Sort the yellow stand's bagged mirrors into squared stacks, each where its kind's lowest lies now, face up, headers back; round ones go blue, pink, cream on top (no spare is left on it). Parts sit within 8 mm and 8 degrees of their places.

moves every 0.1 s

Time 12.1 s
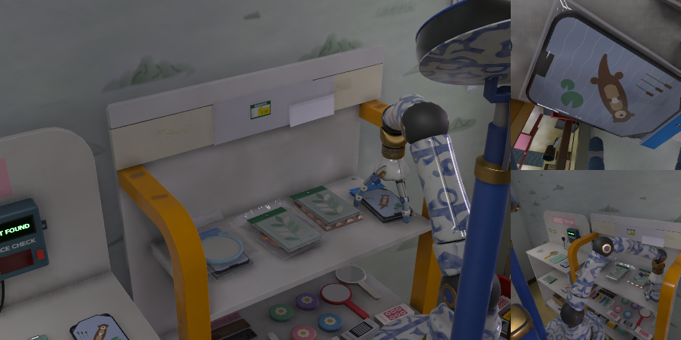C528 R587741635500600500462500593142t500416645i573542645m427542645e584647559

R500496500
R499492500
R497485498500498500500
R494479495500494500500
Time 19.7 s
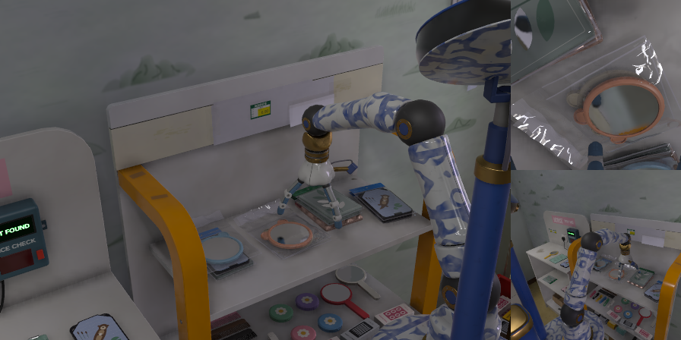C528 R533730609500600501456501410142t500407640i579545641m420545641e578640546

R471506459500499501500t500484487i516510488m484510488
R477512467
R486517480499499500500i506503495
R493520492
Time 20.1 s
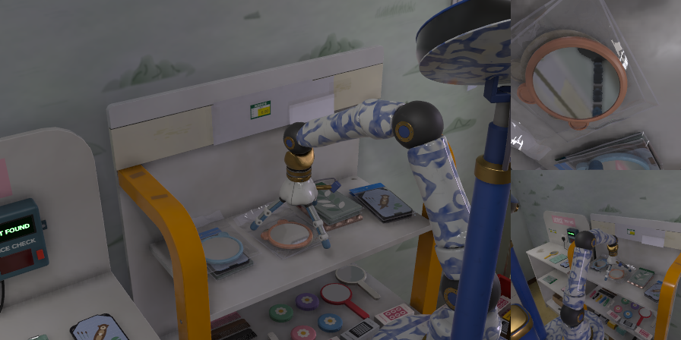C528 R522735595500600501457501410142t500392628i594555630m404555629e575639541

R498518498
R500513500
R500507500
hold
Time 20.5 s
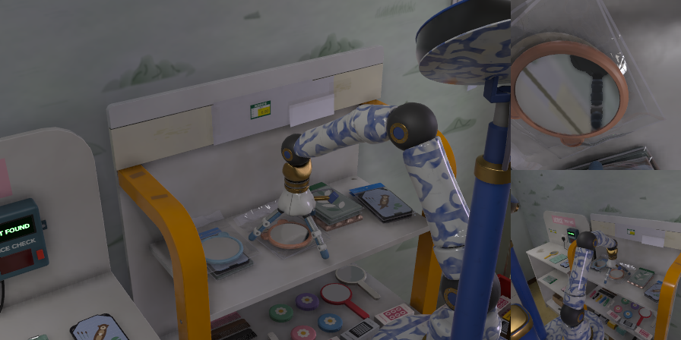C528 R521741595500600500457500410142t500391627i595555629m404555628e574641543

hold
hold
hold
R503497499500497500500t500503502i497499502m503498502
R505497499500495500500t500505504i495497503m505497504
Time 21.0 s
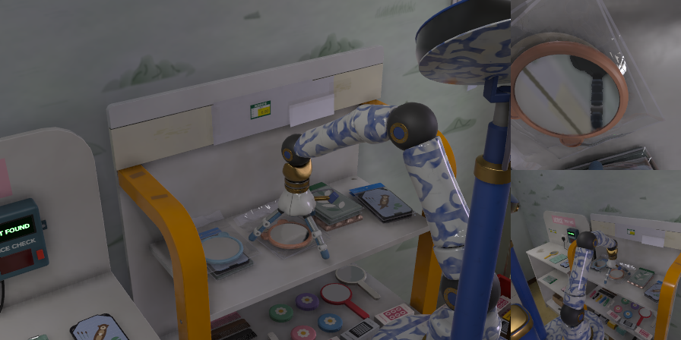C528 R522741594500600500458500409142t500392628i595555629m405555629e574640543

R504502499
R501509500t500504504i495497503m504497503
R500508500t500504503m504498502
R500504500i496498503m503499502
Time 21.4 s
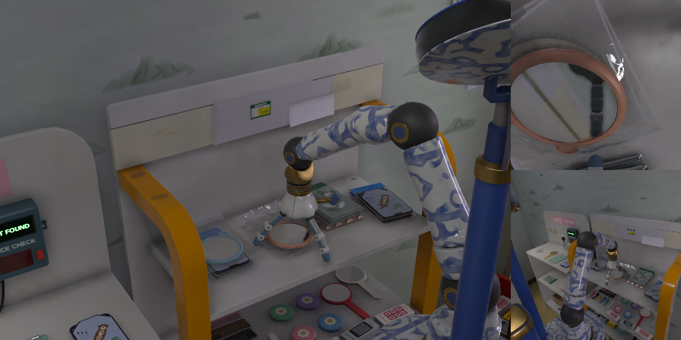C528 R523743594500600500461500408142t500397633i588551634m411551633e574641543

Ri500500501m501500500
Ri500500499m501500500
Ri501501499
hold
R500499500t500502501i497498502m502498502
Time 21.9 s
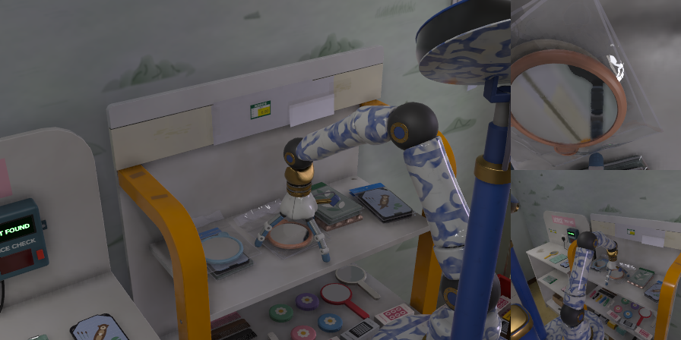C528 R523744594500600500461500408142t500399634i588551634m413551634e574641543

R500497500t500507506i492495507m507495506
R500495499t500510508i490494509m510494509
R500495499t500510508i490494508m510494508
R500496500t500511507i488493507m511494507
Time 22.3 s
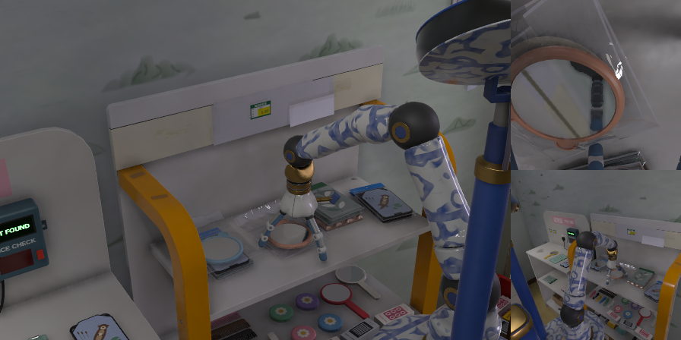C528 R523742594500600500461500408142t500410642i577544643m423545643e575640543

R500496500t500511505i488493504m512493505
R500495500t500510503i490494502m511494503
Rt500507501i491495501m508495501
Rt500505500i490494500m509495500
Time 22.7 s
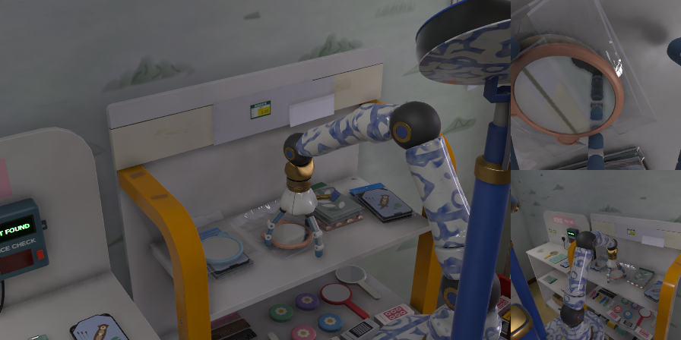C528 R523740594500600500461500408134t500422646i563536646m435537646e575640542

Rt500504500i495497500m509495500
Ri495497500m501500500
Rt500502501i497498501m503497501
Rt500507503i491495502m508493503
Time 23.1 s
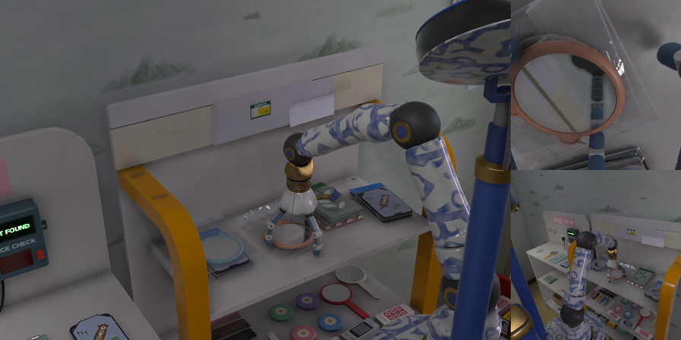C528 R523740594500600500461500408126t500423646i557533647m439537646e575640542

Rt500511504i486492502m516488503
Rt500512503i487493501
R501499500t500516502i488493500m516486501
R501497500i493496499
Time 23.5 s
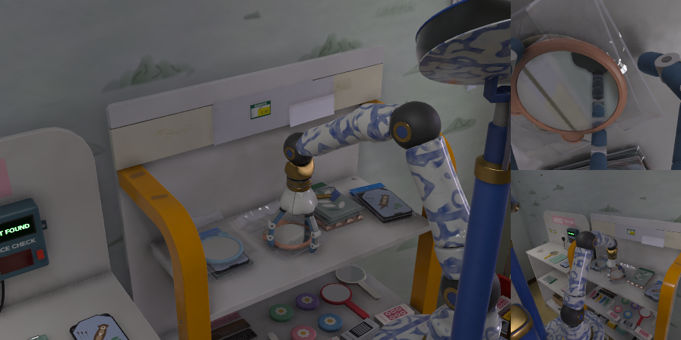C528 R523740594500600500461500408111t500426647i542524648m444538647e575640542

R500493500t500514501m513483500
R500489500t500511502i502501500m509483501
R500486500t501508501i506504500m505485501
R500485500t501506501i509505500m503488501
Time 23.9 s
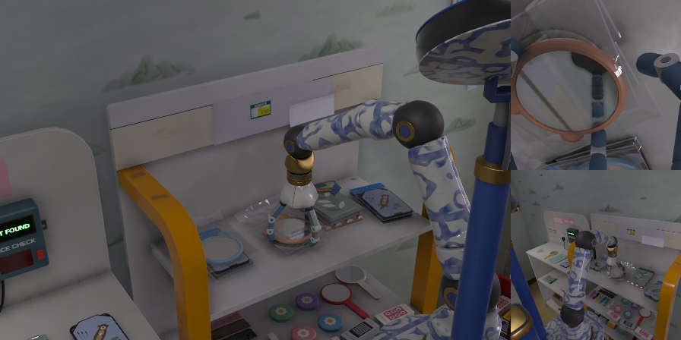C528 R523735594500600500461500408114t500424646i543525648m442536647e576639541

R500490500t501506502i508505500m502491501
Rt501505502i507504500m503493501
R500499500t501505501i505503499m503495500
Rt501507501i502501499m505493501
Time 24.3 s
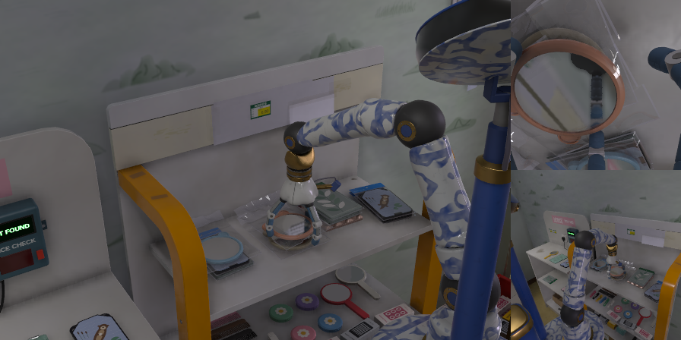C528 R523733594500600500461500408121t500424646i551530647m440536646e577638540

R499499499t501511502i495497500m511490502
R496495498t501515503i488493500m517486502
R490492495m517485502
R477493489500501501500m515484501
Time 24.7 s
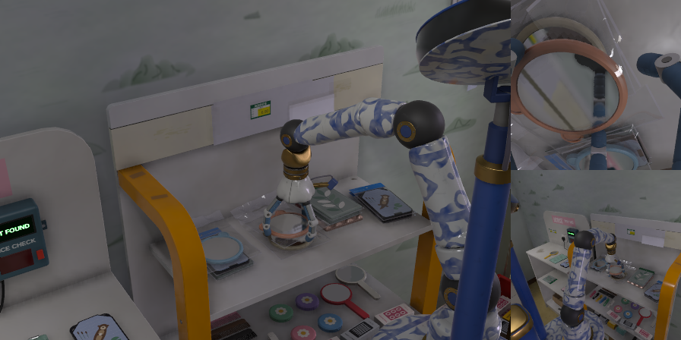C528 R521731593500600500461500408112t500426647i542525647m443538646e576638540

R463496483500502501500t501510502i502501500m509485501
R453498479500502500500t501508501i507504500m505487501e474510498
R449499477500502500500t501506501i509505500m503490501
R447499476500502501500t501505501i508504500m503492501
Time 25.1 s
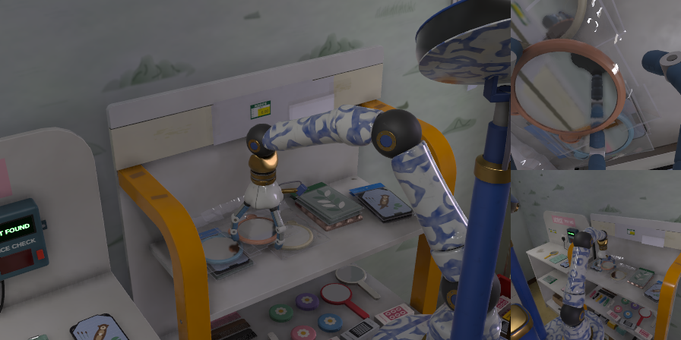C528 R498730584500600500458500409117t500424646i548528647m441536646e566643540

R449499476500503501500t501505501i506503500m503494501
R452500477t500504501i504503500m503495501
R458502480500502501500t500505502i501501500m505493501
R472505487t500509502i496498500m509490502
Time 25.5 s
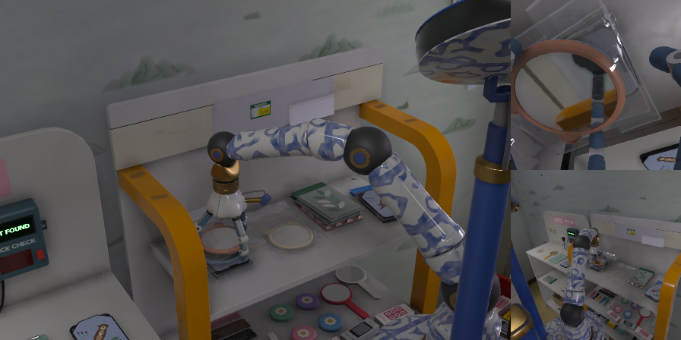C528 R480731576500600500455500411122t500424646i552530647m440536646e552652540

R486508494t500514503i490494500m515487502
R495508498t501515503i489493500m517486502
R498506500i492495500m516485502
R500503500t501512502i498499500m512484501
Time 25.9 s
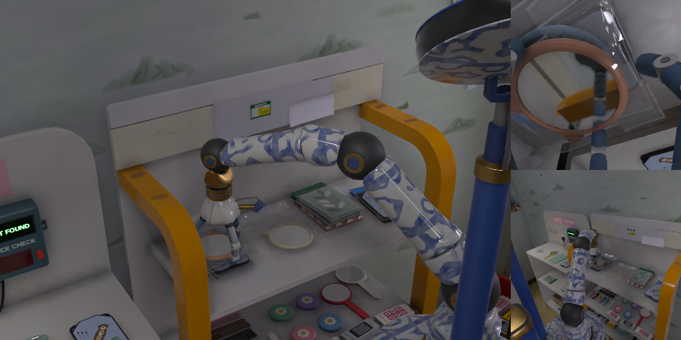C528 R476734575500600500454500411111t500425647i541524647m443537647e549655540

Rt501509501i504502500m506486501
Rt501507501i507504500m503488501
Rt501506501i508505500m502491501
R500500500t501504501i505503500m503495501
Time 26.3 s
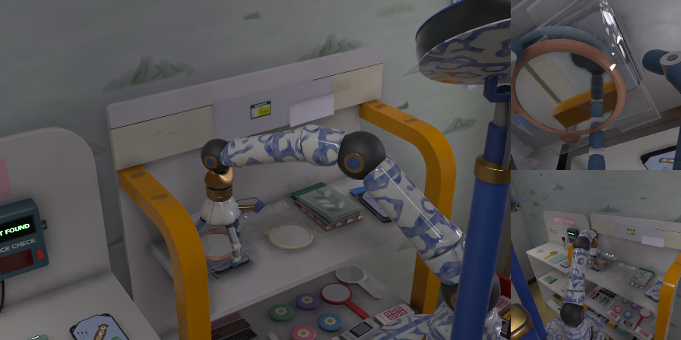C528 R476734574499600500454500411118t500424646i548528648m440536646e549654540

Rt500502501i498499500m502499501
Rt500499500i495497500m502501500
R500496500501500499500t500499500i497498500m501501500
R501492500t500498500m499501500
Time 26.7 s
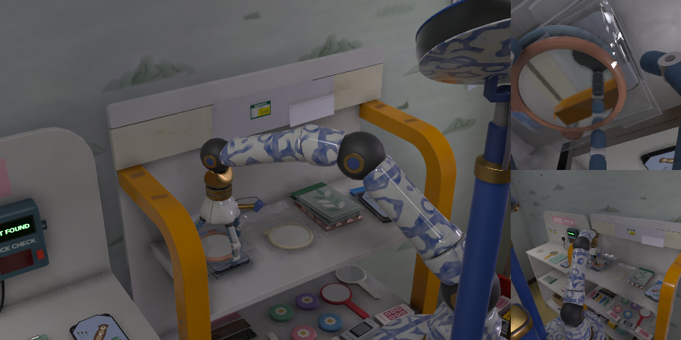C528 R476733575500600501454501411117t500423646i545526648m441538646e549654540

R504488501500500500500t500498500i502501500m498501500
R508484504t500497500i510506500m494502500
R519488509t500495500i520512499m489504500
R530494514t500490498i524514499m486505497
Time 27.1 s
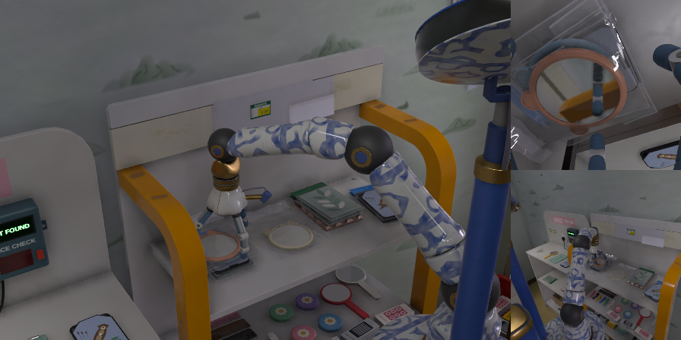C528 R482729577500600500454500411138t500418646i559534648m431542646e553651540

R538497519500499500500t500488495i522513495m485507493
R543499521t500486491i518510492m485507490
R544500521500499499500t500485488i515509489m484509488
R544501521t500483486i516509487m484509488
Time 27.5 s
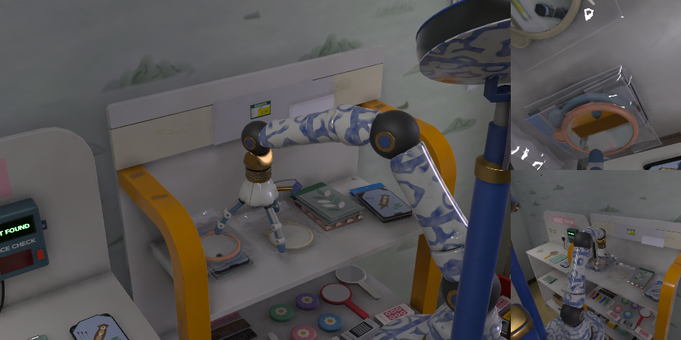C528 R500728585500600501456500410142t500399635i582548639m413550635e565643540

R544504521500499499500i515509488
R543508520t500494495
R537515518t500499498
R530522515
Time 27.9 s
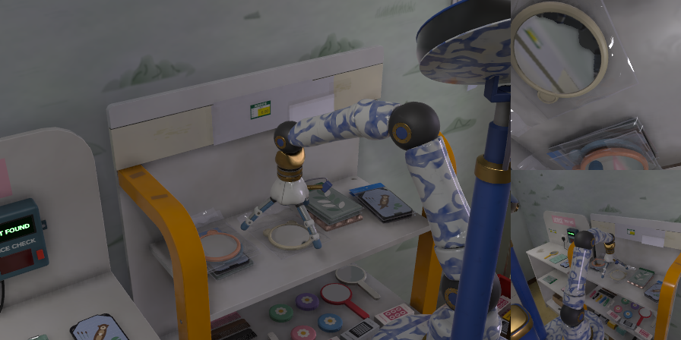C528 R517732592500600501456500410142t500391627i595555629m404555629e574639540

R517525509500499500500
R508525504
R502520501
R501514501
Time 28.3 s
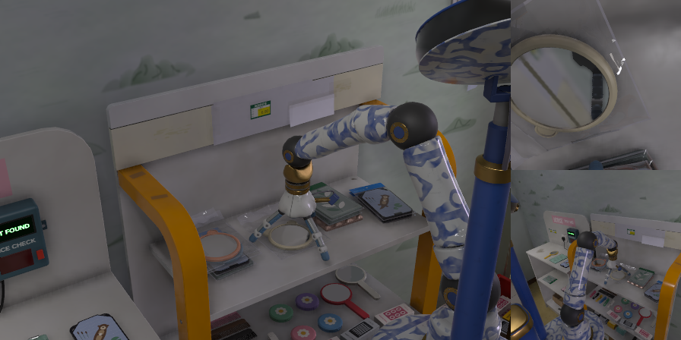C528 R522742595500600500457500410142t500392627i595555629m404555629e574641543

R500506500
R500502500
hold
hold
R502498503500503500500t500503503i497498502m503498502
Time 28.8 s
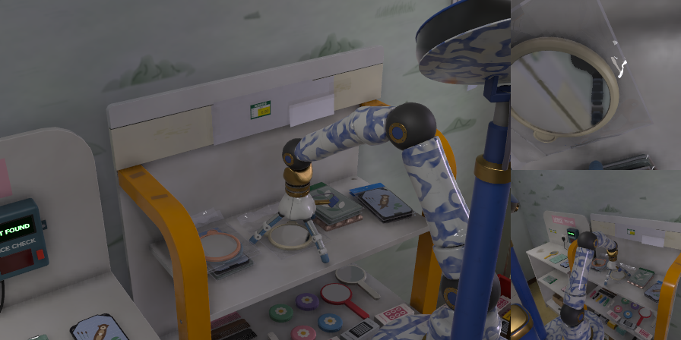C528 R522744595500600501457500410142t500392627i595555629m404555629e573641544

R503496505499505500500t500505505i495497504m505497504
R503495504i495497504
R501498502500501500500t500505504i495497503m504498502
R500505500t500505504m504498502
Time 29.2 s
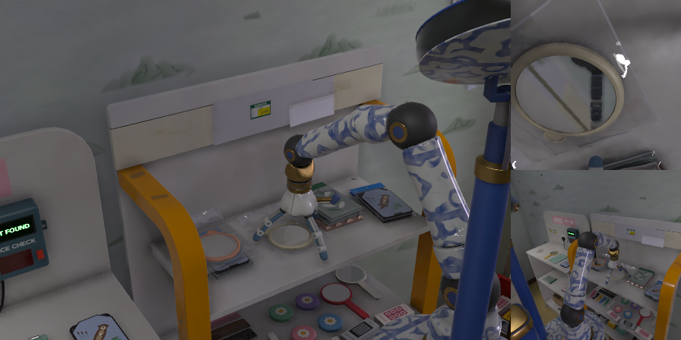C528 R523743596500600500453500412142t500397632i589552633m410552633e574641544

R500511500i497498502m504498502
R500508500m501499501
R500503500t500505503i493496504m506497504
Rt500501500i499500500m502499501
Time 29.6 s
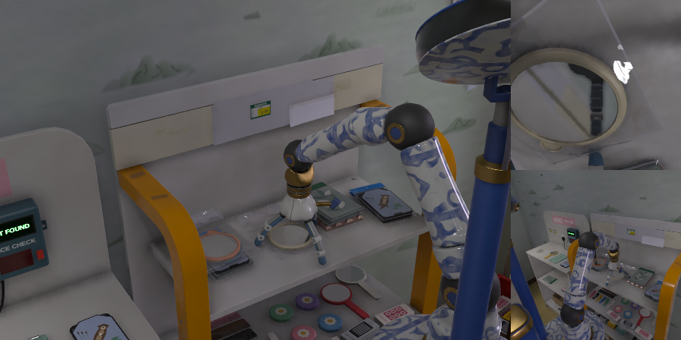C528 R523746596500600500453500412142t500401635i586550635m413550634e573642545

R500500500
Rt500498499i502501499
hold
Rt500501501i499499501m501499501
R500498500t500507506i494496506m506496506
R500496500t500512508i490494508m509495507
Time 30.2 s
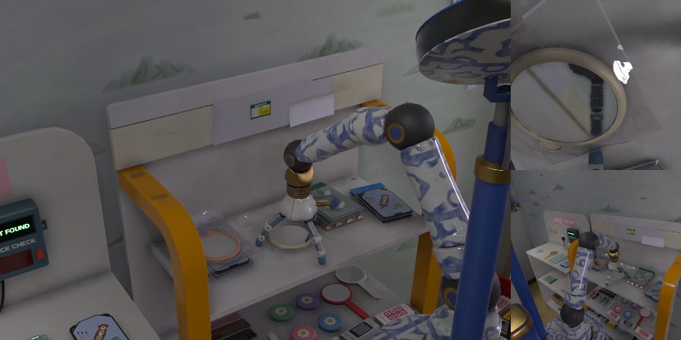C528 R523746596500600500453500412142t500403638i585549636m416548637e573642545

R500496500t500513508i490494508m510494508
R500496500t500512506i489494508m510494507
R500497500t500509503i489494505m510494505
R500498500t500507502i488493503m511494503
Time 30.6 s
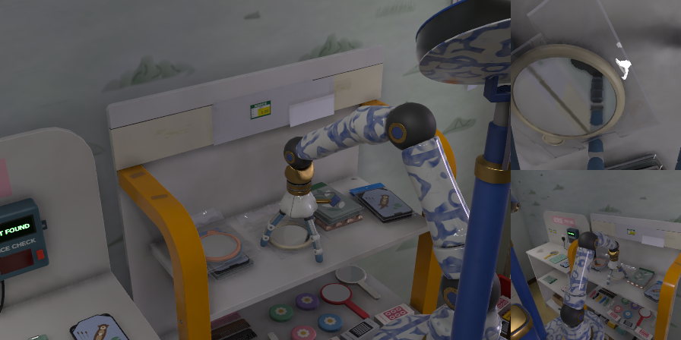C528 R523744596500600500453500412142t500418646i574543645m427542645e574641544

R500499500i489494502m509495502
Rt500503500i491494500m510494500
Rt500505500i489494501m510494500
Rt500508500i494497501m504498500
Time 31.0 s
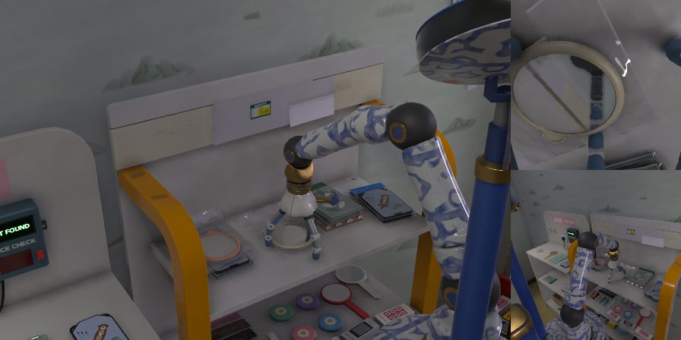C528 R523743596500600500453500412131t500423646i562536646m439536646e574641544

Rt500498500i494497500m498501500
Rt500503502i493496502m507494502
Rt500507503i488493503m515488503
Rt500513503i485491503m519487502
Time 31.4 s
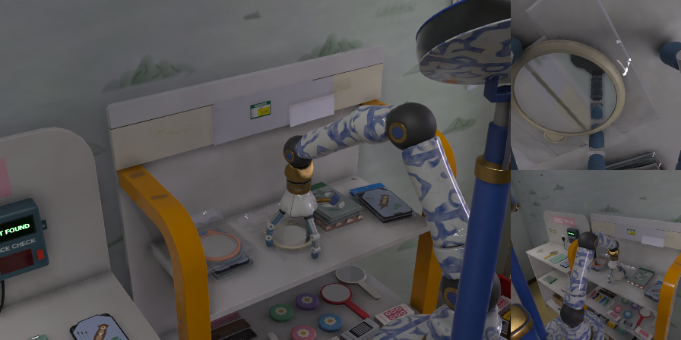C528 R523743596500600499453500412126t500423647i558534647m440536647e574641544

R500500500m516488502
R500499501t500516502i488493501m514485501
R500495501i494496500m512482501
R500490500t500513502i499499500m511481501
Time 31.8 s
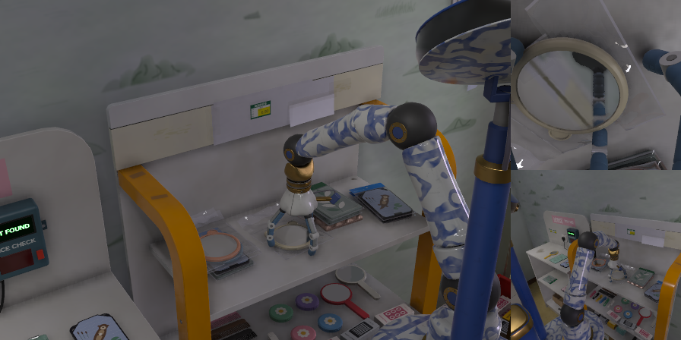C528 R523742596500600499453499412114t500425647i546527648m445538647e574641544

R500486499i495497500
R500485500
R500489500m510482501
Rt500511502i502501500m507485501
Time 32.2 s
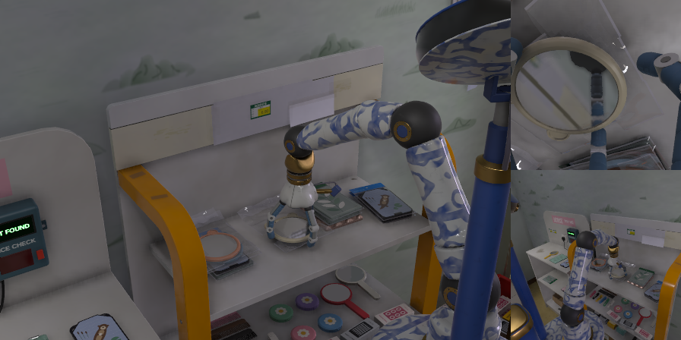C528 R523737596500600500453500412112t500424647i542524648m444536647e575640542

Rt500508502i507504500m504488501
Rt500506502i509505500m503491501
R501499501t500505501i509505499m502493500
R504494504t500507502i504502500m505492501
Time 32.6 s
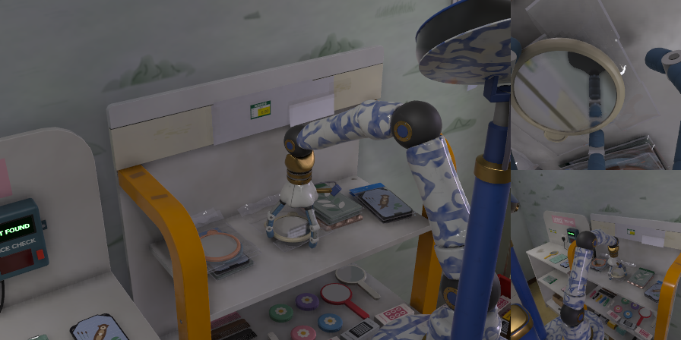C528 R523736596500600500453500412120t500423646i550529648m440535647e576640542

R509489509500501499500t500511502i496498500m511489501
R521486520500502499500t500514503i490494500m516486502e505499500
R533485533500502500500m517486502
R541490541500502500500t500514503m515485502
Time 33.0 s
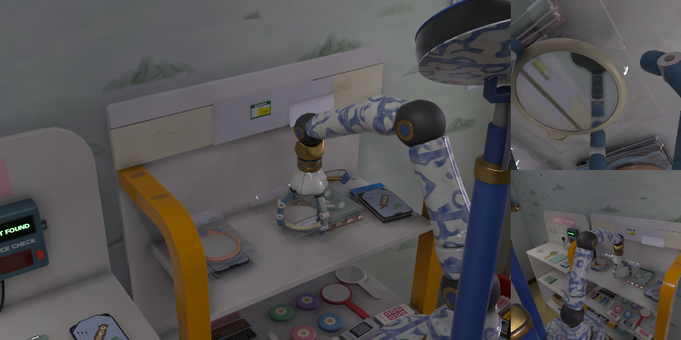C528 R532731605500600500451500413113t500425647i544525648m443537647e578639543

R544496545500502500500t500512502i499500500m512484501
R542500543500502500500t500509502i504503500m506486501
R537502537t501507501i507504500m503488501
R526505525501501499500t501506502i509505500m502491501
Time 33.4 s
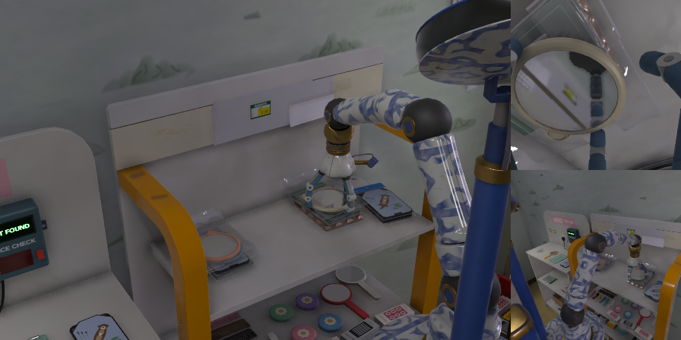C528 R550730622500600499449499414116t500424646i546527648m442536647e583642551

R513508513t501505501i508504499m503493500
R504508504t501507502i503502500m506493501
R501507501t501511502i496498500m511490501
Rt501514503i490494500m517486502
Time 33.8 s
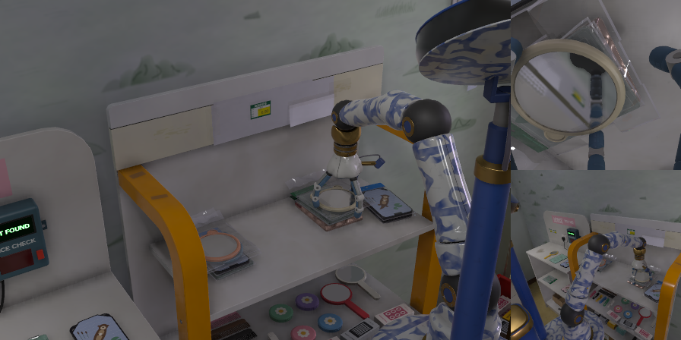C528 R554734626500600500449500414121t500424647i552530648m440536646e584643554

Rt501514503i490494500
Rm515485502
Rt501512502i499500500m511485501
Rt501508501i502501500m507489501
Rt500503501i501501500m502496501
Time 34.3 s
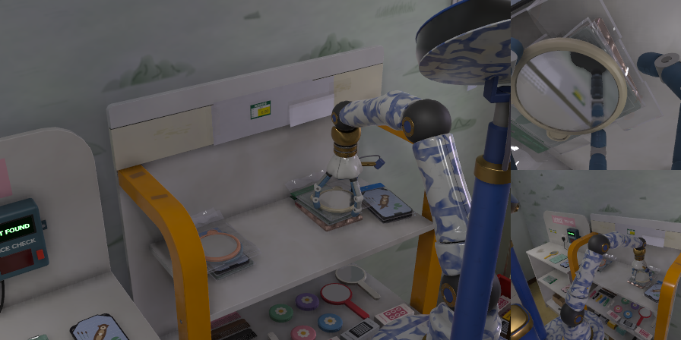C528 R554734626500600500448500414113t500424646i543525648m443537646e583643554

Rt500500501m500501500
R500497500t500499500i501500500m499501500
R500493499t500499500i502501500m499501500
R497487497t500498500i503502500m498500500
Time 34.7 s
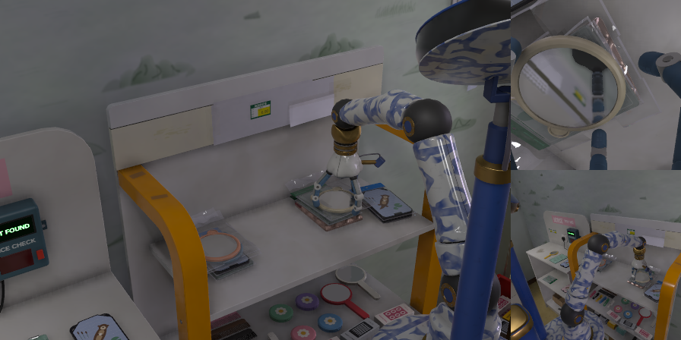C528 R554732625501600500448500414116t500423647i544525648m441539646e584643553

R492484494t500496500i508504500m495501500
R480488486t500493499i517510499m490503500
R467494477500499501500t500490496i525514498m486505498
R458498470500498501500t500487493i525514495m485506495
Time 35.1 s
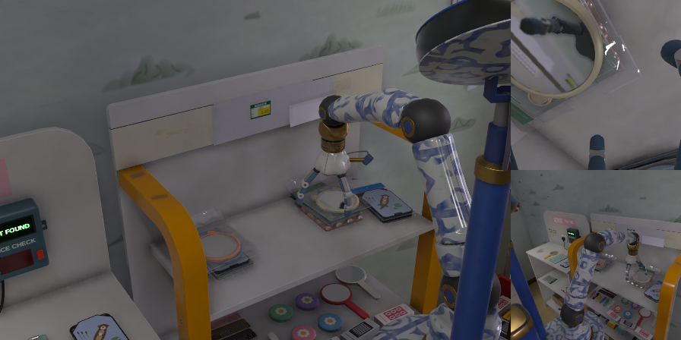C528 R543728618500600501449500414142t500413644i566538647m429543645e582641549

R455500467500498500500t500487492i519511493m488505493
R452500466499498500500t500493495m493503495
R452500466t500499499m498501499
R453500466500498500500t500504502
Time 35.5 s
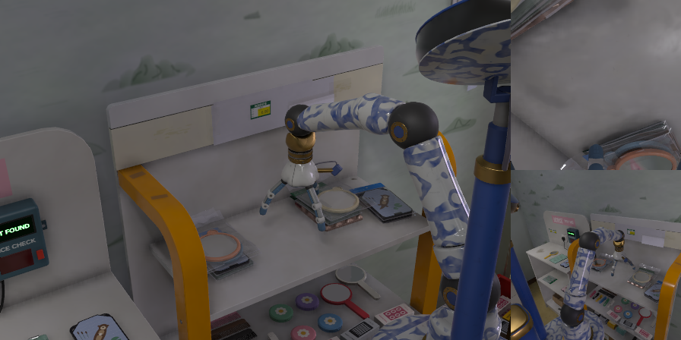C528 R521728604500600500452500413142t500404638i579545641m420546640e575641545

R454500466m500500501
R453500466500498501500t500503502
R453499467500498501500
R453500466500498501500e474510492
